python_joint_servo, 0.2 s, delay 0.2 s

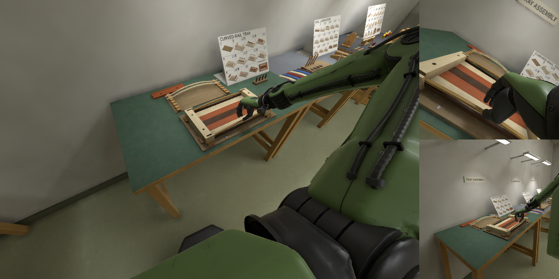R joints -40 121 104 -3 118, 531 -378 86, 12 9 -99, 98 15 13, 13, tips 15 33 124, 23 62 126, 6 61 125, -10 40 65. Torso joints 664. Base. Head -23 52. Camera 119 -30 553, 57 -24 -78, -39 -92 0
arm.servo_j([-0.701, 2.114, 1.816, -0.052, 2.052])
arm.gripper.move(0.013)
arm.move_thumb(0.015, 0.033, 0.124)
arm.move_index(0.023, 0.062, 0.126)
arm.move_middle(0.006, 0.061, 0.125)
arm.move_ring(-0.010, 0.040, 0.065)
torso.move(0.664)
base.move(0.000, 0.000, 0.000)
head.move(-0.399, 0.899)

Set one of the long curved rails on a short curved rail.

arm.servo_j([-0.704, 2.124, 1.815, -0.052, 2.060])
arm.move_middle(0.006, 0.060, 0.125)
base.move(0.030, 0.001, 0.101)
